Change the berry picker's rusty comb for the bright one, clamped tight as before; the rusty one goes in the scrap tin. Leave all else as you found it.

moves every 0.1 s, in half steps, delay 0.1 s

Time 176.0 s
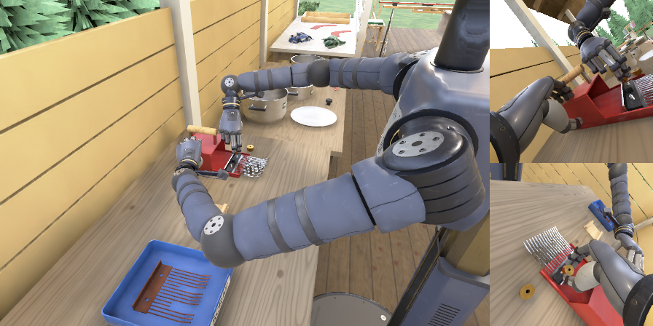C535 R495645480500600498503498400018t515529624i524563625m506563625r490543555l478542551e567586501 L464642462495569572504572431048t515485624i521422625m504421625r487421622l472419610e495607341

Re502534489
Re500530489 Li500501500
Re501530487
Re500526489
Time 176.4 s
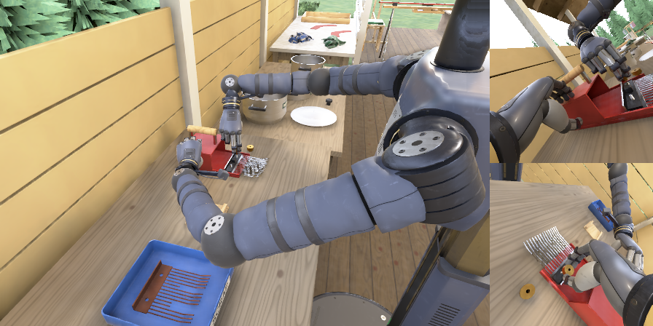C535 R496645480500600498502498400018t515529624i524563625m506563625r490543555l478542551e568594498 L464642462495569572504572431048t515485624i521422625m504422625r487421622l472419610e495607341

hold
hold
R499504504t502510498i499493498 Li500501501
R499508504
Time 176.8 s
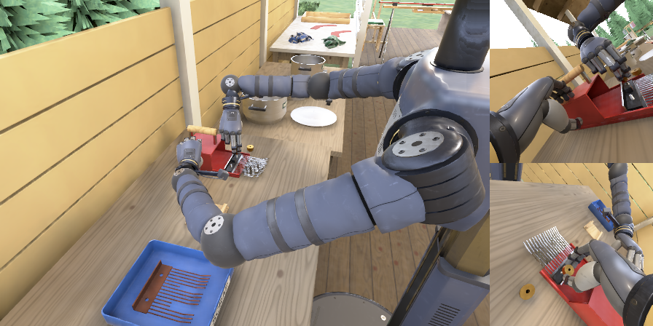C535 R496645480500600498503498400018t515529624i524563625m506563625r490543555l478542551e568595498 L464642462495569572504572431048t515485624i521422625m504422625r487421622l472419610e495607341

R497512503
R497514503
R497514503
R497512503
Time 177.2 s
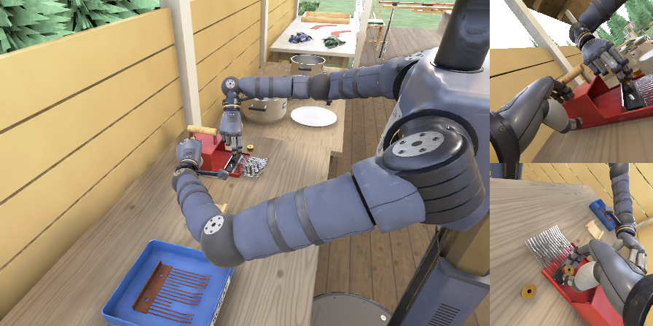C535 R496647480500600498502498400018t515529624i524563625m506563625r490543555l478542551e568596497 L464642462495569572504572431048t515485624i521422626m504422625r487421622l472419610e495607341

hold
R496506504 Li501501499m501518497
hold
hold
R497502503
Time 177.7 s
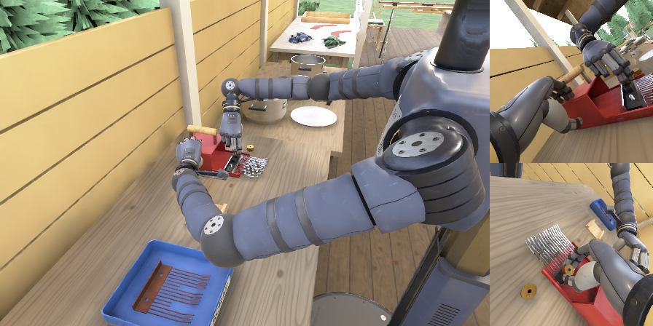C535 R496648480500600498503498400018t515529624i524563625m506563625r490543555l478542551e568596497 L464642462495569572504572431048t515485624i522422625m504421625r487421622l472419610e495607341

R496502502499508499500
R496502502499540501500
R496502502499572501500
R497504503500594500500t501511497i499494498m500498500 Li499502500
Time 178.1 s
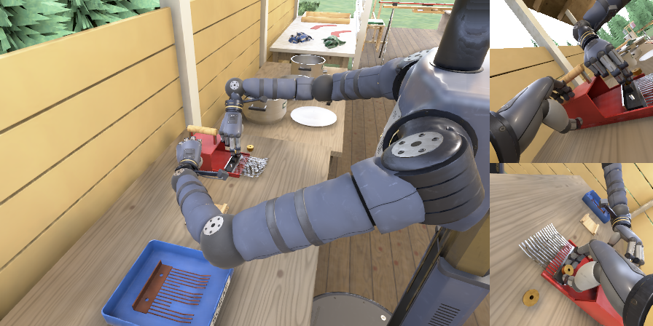C535 R496648480499600498474498404018t515529624i524562625m506562625r490543555l478542551e576599501 L464642462495569572504572431048t515485624i522422625m504421625r487421622l472419610e495607341

R497504503500604500500
R497502503499600501500e580500531
R496504502497590500500e560502517 Lm500519496
R496504499497588500500t502510497m499496498e544532494
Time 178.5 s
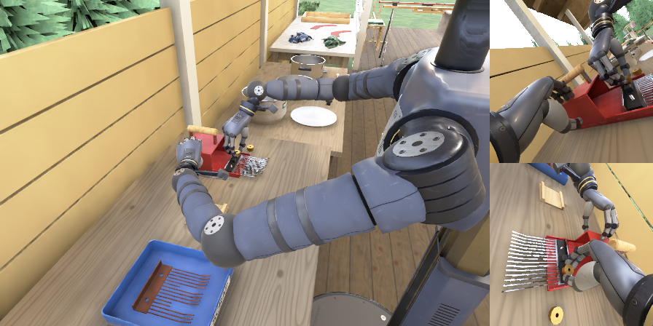C535 R496648480498600499416498446018t515530624i524563625m506563625r490543555l478542551e593601507 L464642462495569572504572431048t515485624i521422625m504421625r487421622l472419610e495607341

R496504499497590500500e530566471
R494504500500592500500e512584449
R496504502500600500500
R494504503499608499500
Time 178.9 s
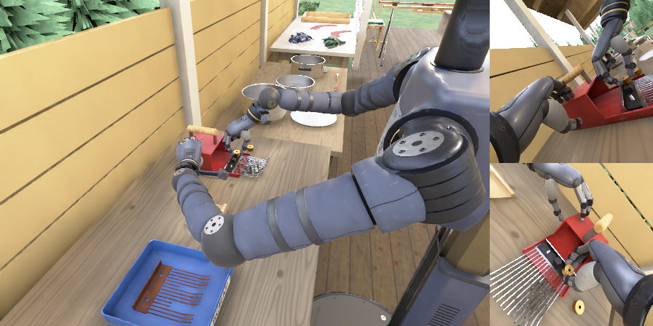C535 R496648479497600500401497514018t514529624i524563625m506563625r490543555l478542551e597616499 L464642462495569572504572431048t515485624i521422625m504422625r487421622l472419610e495607341

R493504502500610497500
R493504502500610497500 Li500501501
R494504503501610499500
R496502502500604497500t503511497m500498499
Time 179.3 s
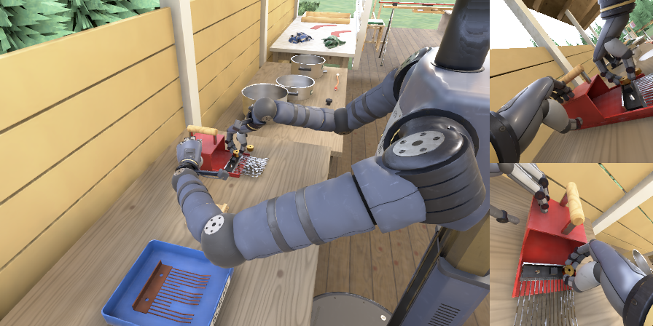C535 R496648480497600502443497582018t514529624i524562625m506562624r490543555l478542551e584625484 L464642462495569572504572431048t515485624i521422626m504421625r487421622l472419610e495607341

R494502500500582497500
R494502500501556496500
R496502502500530497500 Li501501499
hold
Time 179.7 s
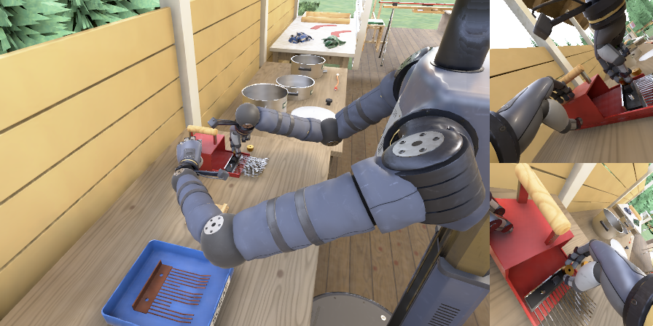C535 R496648479498600503485497599018t514529624i524562625m506563625r490543555l478542551e574626474 L464642462495569572504572431048t515485624i521422626m504421625r487421622l472419610e495607341

hold
Rt504511498 Li500501500
R496500502500498497500t502505499i499497499m500499500
R496498502500490497500t500499500i500501500m500501500
R494496503500460500500t500498500i500501500m500502500
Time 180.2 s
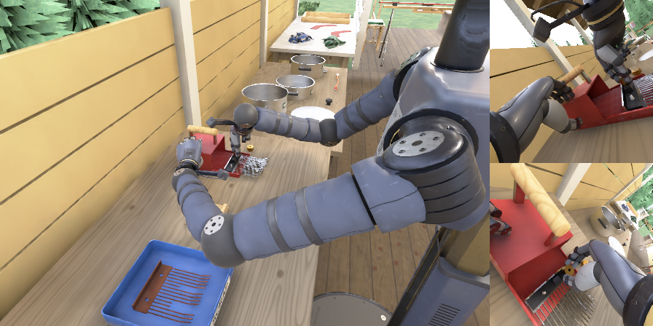C535 R496648479499600503484497599019t514529624i524563625m506563625r490543555l478542551e574626474 L464642462495569572504572431048t515485624i521422625m504421625r487421622l472419610e495607341

R497496503500428500500t500497500i500502500m500503500e553492557
R500498503499408499500t500496500i500504500m500504500
R499502504499396499500t500496500i500506500m500505500r500498502l500499502
R497504503499392499500i500505500r500499503l500499503
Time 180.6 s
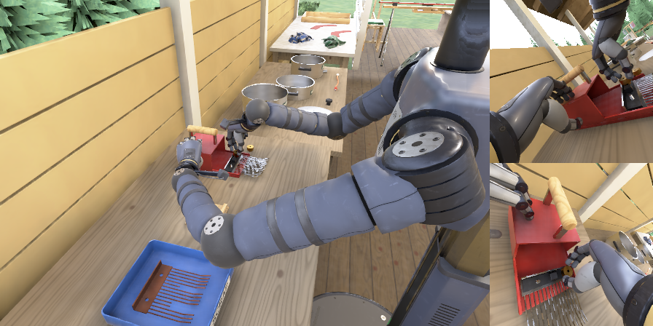C535 R495646479498600503433497574027t514525624i524566625m506567625r490543556l478542551e587623488 L464642462495569572504572431048t515485624i521422625m504421625r487421622l472419610e495607341

R497504503497392500500t501498500m501503500r500498507l501498506 Li499501500
R499504504497394500500i500502500l500500504
R497502506497398500500r500499503l500500502 Lm501519496
R496502504497404500500r500500502l500500502e502444542
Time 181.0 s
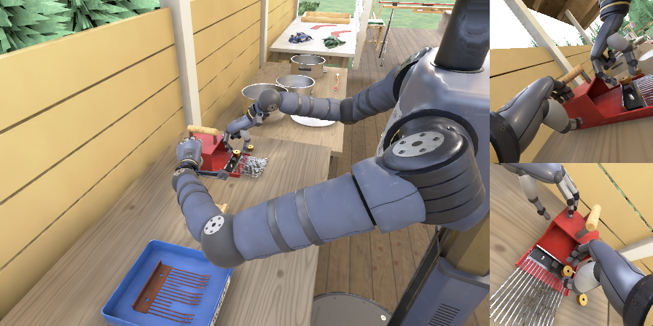C535 R496646479498600501400498502033t515523624i524570625m506571625r490541562l478540556e597614500 L464642462495569572504572431048t515485624i521422625m504421625r487421622l472419610e495607341

R496504504497408500500r500500502e485432540
R496504507497408500500
R496504507497408500500r500500502l500500502
R494504503497404500500r500500502 Li500502500
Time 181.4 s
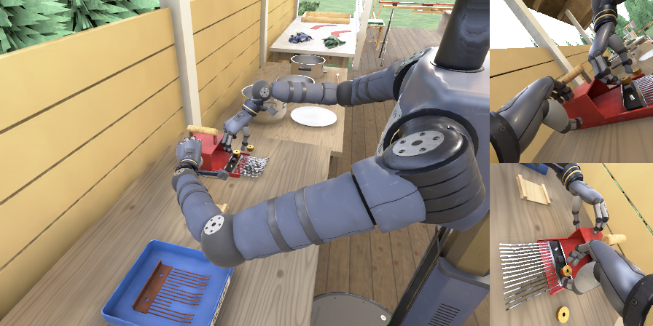C535 R496646480498600499422498437033t515523624i524571625m507571625r490541564l478540558e590604504 L464642462494569572504572431048t515485624i521422625m504421625r487421622l472419610e495607341

R494502503500398500500
R494502503500400500500l501499501 Li501502500
R496502502499420499500
R496502502499444499500
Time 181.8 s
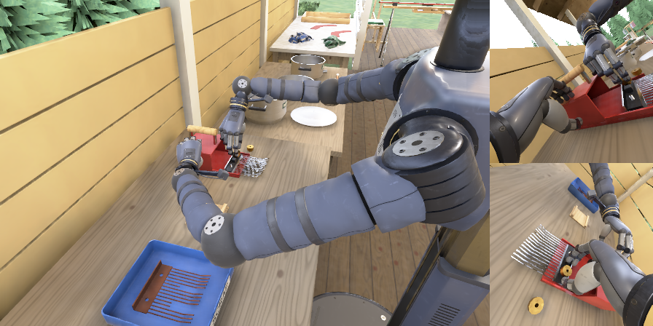C535 R496646479499600497484497401033t515522624i524571625m507571625r490541566l479539560e571600498 L464642462495569572504572431048t515485624i521422625m504421625r487421622l472419610e495607341

R497504503501472499500 Li500501500
hold
hold
R496504504500500500500
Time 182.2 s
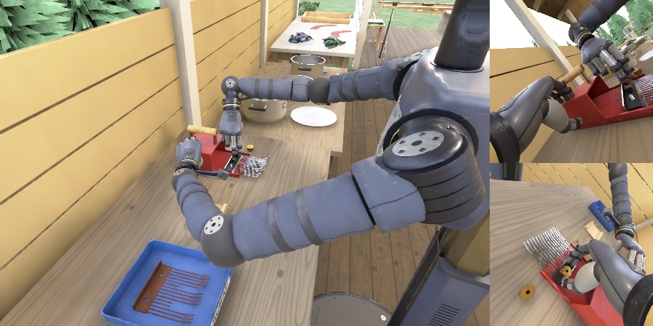C535 R496646479500600497503497400033t515522624i524571625m507571625r490541566l479539560e567598496 L464642462495569572504572431048t515485624i521422625m504421625r487421622l472419610e495607341

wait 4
R496506504
hold
hold
R496504502
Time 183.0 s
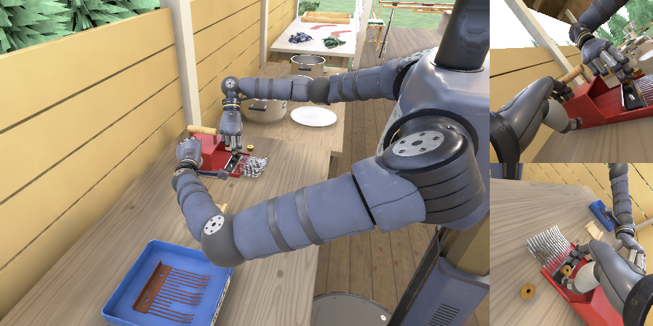C535 R496647480500600497503497400033t515522624i524571625m507571625r490541566l479539560e567598496 L464642462495569572504572431048t515485624i521422625m504421625r487421622l472419610e495607341

R497510503500502500500t500504500i500496500m500496500 Li499501499
R497514503500504500500
R496512504499504499500t500504500i500496500m500496500
R496506504499504499500t500504500i500496500m500495500 Li500501500
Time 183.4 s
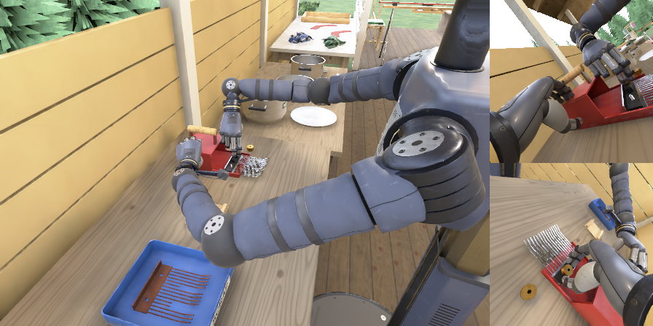C535 R496648480500600497501497400026t515526624i524567625m507567625r490541566l479539560e568599495 L464642462495569572504572431048t515485624i520422625m504421625r487421622l472419610e495607341

R497504503500504500500i500496500 Lm500519496
R497504503500506500500t500504500i500496500
Rt500502500i500499500m500499500e507496507 Li500501501
R497504503500510500500t501506498i499498499m500498499r500500498l500501498
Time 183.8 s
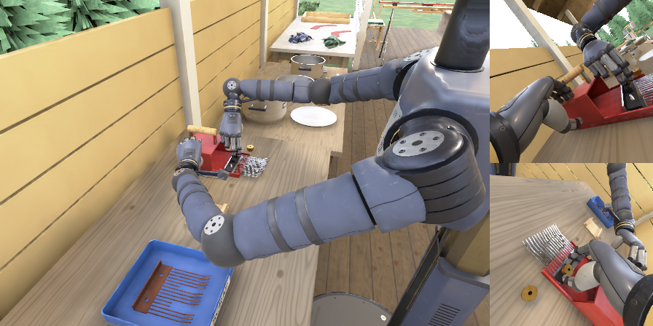C535 R496648480500600497497497400021t515528625i524564625m507564625r490541566l479539560e569599496 L464642462495569572504572431048t515485624i520422625m504421625r487421622l472419610e495607341

R497504503501540499500t501511497i499496499m499496498r500500497l501500497 Li501501501
R497504503499570499500t501510497l501500497 Li501501500
R497504503497592500500t501507499m500496499r500500497l501500497
R497504503500602500500r500500497 Lm501519496
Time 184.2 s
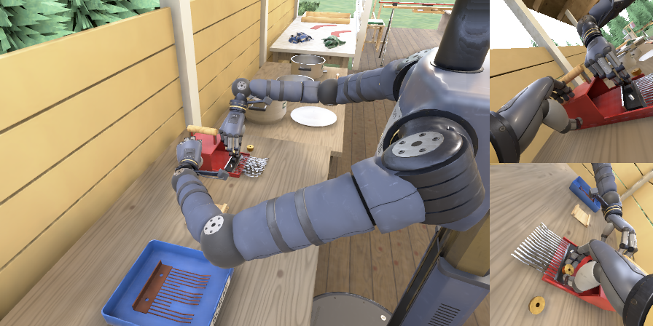C535 R496648480499600498452498412019t515530624i524563625m506564625r490540563l479539557e582603502 L464642462495569572504572431048t515485624i521422626m504422625r487421622l472419610e495607341

R496502502500600500500l500500498
R496504502499594501500t502509498m500495498r500500497l500500498e561524505
R496504499499594501500l500500498e543558474
R496504502499598499500r500501497l500501498e524568459
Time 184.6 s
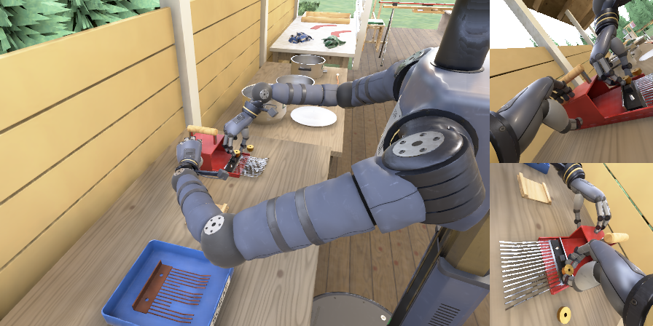C535 R496648480497600500406497467019t515529624i524563625m507563625r491540559l479539554e596610503 L464642462495569572504572431048t515485624i521422626m504422625r487421622l472419610e495607341

R494504503499600499500t502511497i499496499m499495498l500501498
R493504502500604500500r499501498
R494504503501608499500r499501498l500501499
R494504503500608497500l500501499 Li499502499
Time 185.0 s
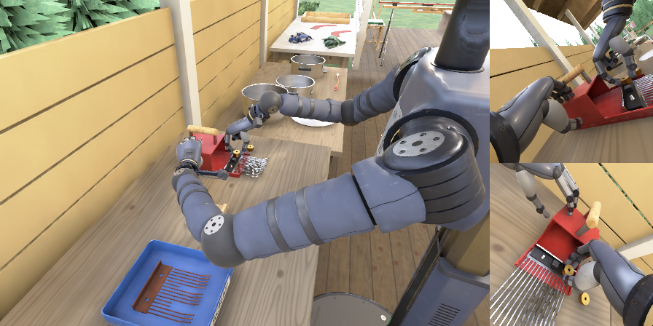C535 R496648480497600501410497543019t515529624i523563625m506563625r490541557l479541552e594621493 L464642462494569572504572431048t515485624i521422626m504422625r487421622l472419610e495607341

R493504502500608497500
R494504503501610499500r500502499l500501499
R494504503501596499500 Li500501500
R494504503500570497500
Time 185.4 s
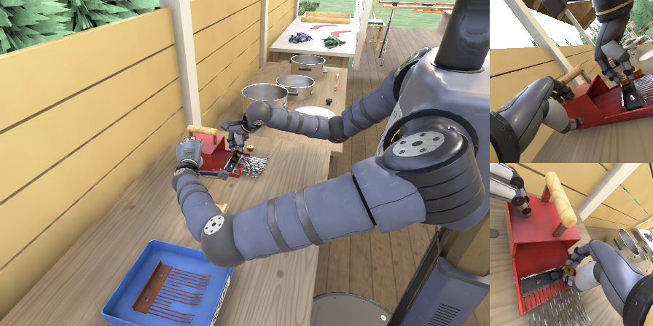C535 R496648480497600502466497594019t514529624i523562625m506563625r490543556l478542551e579628477 L464642462495569572504572431048t515485624i521422625m504421625r487421622l472419610e495607341

R494504503501544496500
hold
R496504502500504497500
hold
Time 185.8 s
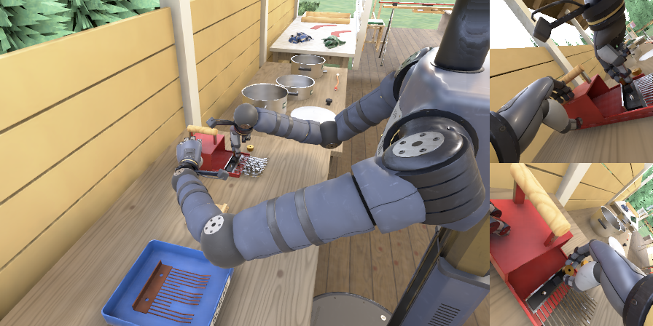C535 R496648479498600503485496599019t514529624i523562625m506563625r490543556l478542551e574628472 L464642462495569572504572431048t515485624i521422625m504421625r487421622l472419610e495607341

hold
R494502503t502506498i500498499m500498499 Li500501501
R496500504499490499500t500499500i500499500m500499500
R496496504499460499500t500498500i500502500m500501500
R497494503499428499500t500498500i500503500m500503500e552494556 Li501501500
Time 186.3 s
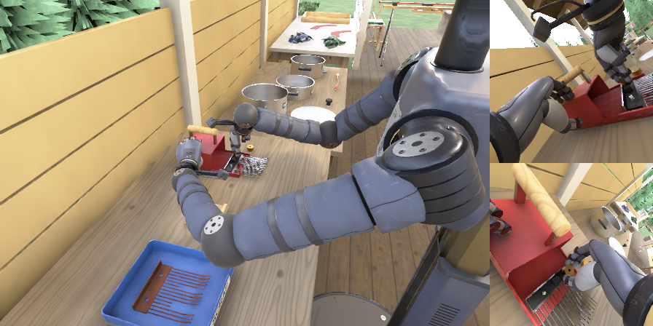C535 R495648480498600503478497597020t514527624i523562625m506563625r490543556l478542551e576627475 L464642462495569572504572431048t515485624i521422626m504421625r487421622l472419610e495607341

R499498504499406499500t500497500i500505500m500505500
R499502504499396499500t500495500i500507500m500506500r500499502l500499501
R499504501500392500500t500497500r500496504l501497503
R497502500500390500500t501498500r500499505l500499504e562454568
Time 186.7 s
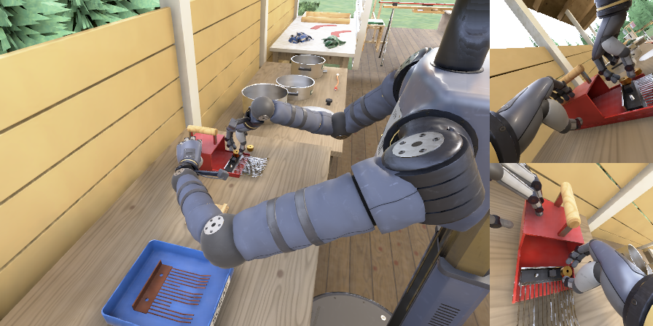C535 R496647480498600502420497559030t514523624i523569625m506569625r490543557l478541551e591623490 L464642462495569572504572431048t515485624i522422626m504422625r487421622l472419610e495607341

R497502503499392499500r500499503l500499503 Li500501499
R497504506497396500500m501501500r500501505l501499506
R496504504497398500500
R494502503497402500500e479440538 Li499501500
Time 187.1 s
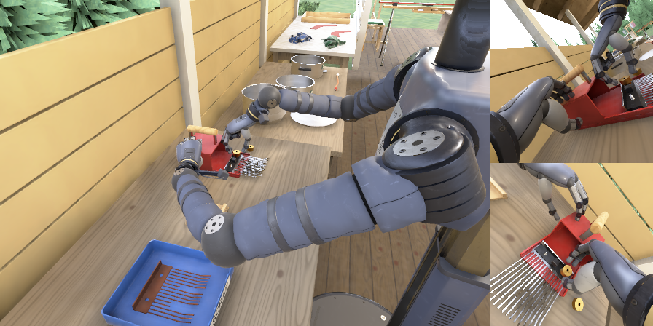C535 R496647480498600501401498483033t515523624i523571625m506570625r490541563l479539557e596612501 L464642462494569572504572431048t515485624i522422625m504422625r487421622l472419610e495607341

R494502503497404500500r500500502e461444527
R496502507497406500500
R494504503497404500500r500499501
R494504503499398499500r500499501
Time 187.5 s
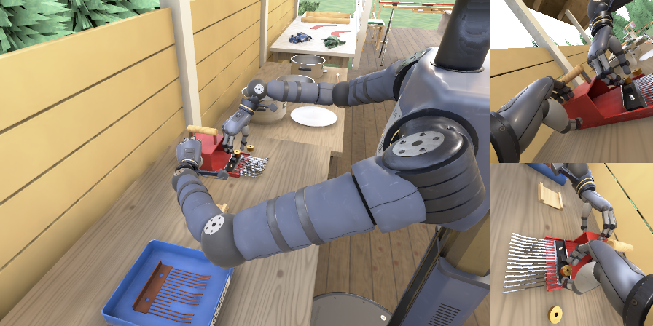C535 R496647480498600498438498422033t515523624i523571625m507571625r490541565l479539559e585604503 L464642462494569572504572431048t515485624i521422625m504422625r487421622l472419610e495607341

R494502503499402499500
R494500503500424500500
R497502503500450500500
R497504503500476500500
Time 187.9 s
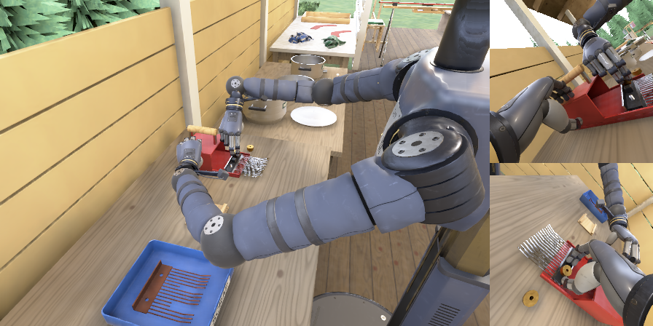C535 R495646480500600497497497400033t515523624i523571625m507571625r490540566l479539559e568599496 L464642462495569572504572431048t515485624i521422625m504421625r487421622l472419610e495607341

R497504503
hold
Li501501501
R496506504t500505500i501496500m500496500
R496512504501504499500
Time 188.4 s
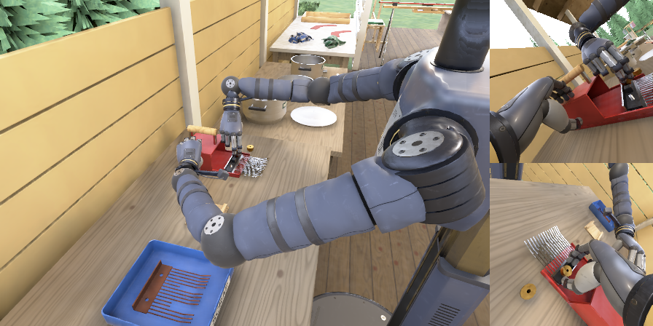C535 R496647480500600497503497400033t515523624i523571625m507571625r490540566l479539559e568599495 L464642462495569572504572431048t515485624i521422626m504421625r487421622l472419610e495607341

R496514502i500496500m500496500
R497510503499504499500t500504500i500496500m500496500
R497506503499506499500t500504500i500496500m500496500 Li500502499
R497504503500506500500i500499500m500499500
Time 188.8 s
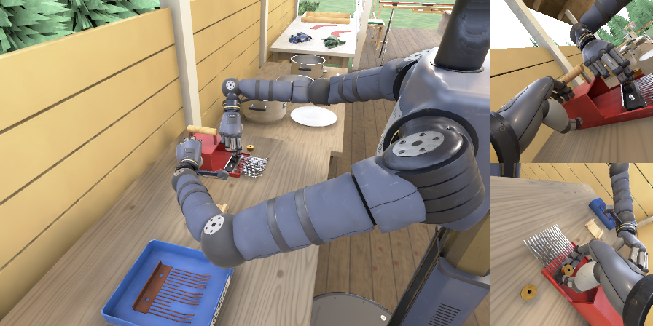C535 R496648480500600497500497400022t515528624i524565625m507566625r490540566l479539559e568600495 L464642462495569572504572431048t515485624i522422626m504421625r487421622l472419610e495607341

R497504503500504500500t501506498i499498499m499498499r500500498l500501498 Li499502499
R497504503500504500500t501511497i499496499m499496498r500500497l501500497
R496504502500518500500t501510497l501500497
R496502502500548500500i499495499m500495499r500500497l501500497e551514525
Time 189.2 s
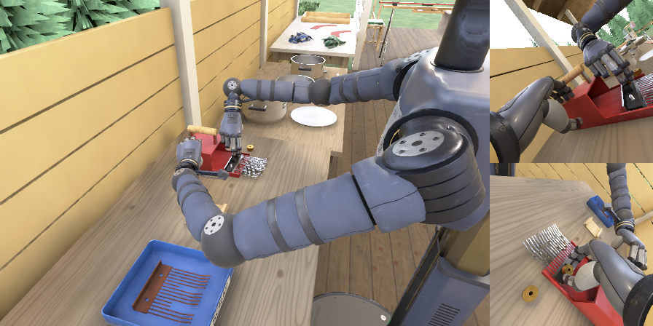C535 R496648480500600498495498400019t515530624i524564625m506564624r490540564l479539557e571601497 L464642462495569572504572431048t515485624i521422625m504422625r487421622l472419610e495607341

R497502503500578500500t501510497r500500497 Li500501500
R497504503499596499500l500500498
R497504503497604500500t502510498i499495499r500500497l500500498
R497504500499604501500e577526511
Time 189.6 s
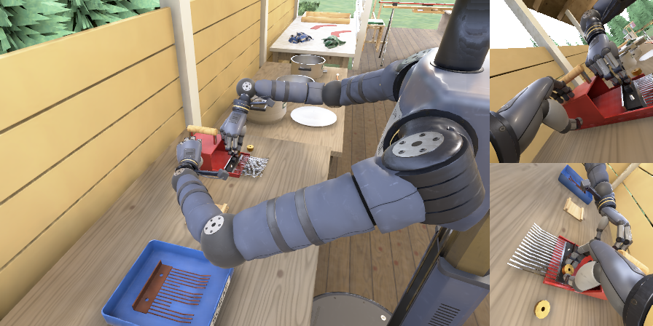C535 R496648480499600498439498421018t514531624i524564625m506563625r490540561l479539554e589605504 L464642462495569572504572431048t515485624i521422625m504422625r487421622l472419610e495607341

R496504499500600500500r500501497l500501498e556554481
R494504500500600500500e534568460
R496504502499600499500
R494504503499602499500t503510497r499501498l500501499e493550455
